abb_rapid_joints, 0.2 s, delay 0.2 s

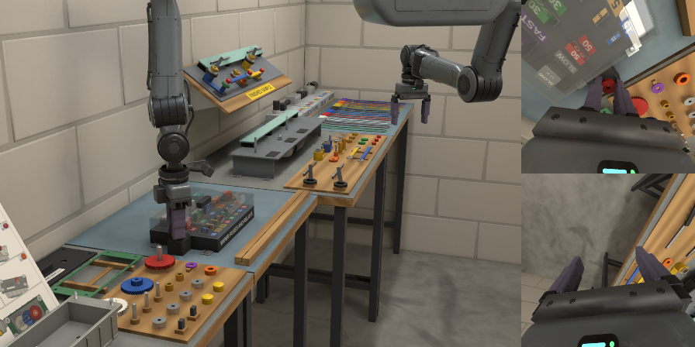R joints 13 0 -4 88 3 -100 2, 503 -218 175, 0 0 -100, 0 100 0, 94. L joints 14 87 -114 91 11 -4 -166, -9 587 56, 1 0 -100, -97 -23 -1, 24. Torso joints 680. Base. Camera -1393 677 610, 94 -20 -29, -21 -98 0
T_ROB_R: MoveAbsJ [12.5,-0.4,-4.3,88.0,2.7,-100.5,1.6], vmax, fine, tool0;
T_ROB_R: g_MoveTo 94.0;
T_ROB_L: MoveAbsJ [13.7,86.6,-113.9,91.1,10.5,-4.3,-165.9], vmax, fine, tool0;
T_ROB_L: g_MoveTo 23.7;
Set_torso [680.4];
Set_base [0.0,0.0,0.0];

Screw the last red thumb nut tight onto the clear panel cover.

T_ROB_L: MoveAbsJ [13.7,86.7,-113.8,91.3,10.5,-4.3,-164.7], vmax, fine, tool0;
T_ROB_L: g_MoveTo 38.7;
